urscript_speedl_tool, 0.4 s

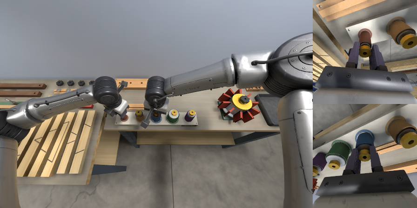R 1 488 230, 0 100 0, -97 0 24, 24. L -170 489 229, 0 100 0, 89 0 -46, 26. Base. Head 0 61. Camera 1450, 0 87 49, 100 0 0

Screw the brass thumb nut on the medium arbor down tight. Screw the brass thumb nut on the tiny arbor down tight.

speedl(in_tool([0.001, 0.001, 0.000, -0.02, 0.00, 2.24]), a=5) # right
rq_move(202) # right
speedl(in_tool([0.001, 0.000, 0.000, 0.01, 0.00, 2.24]), a=5) # left
rq_move(201) # left
set_base([0.000, 0.000, 0.000])
set_head([0.00, 0.00])
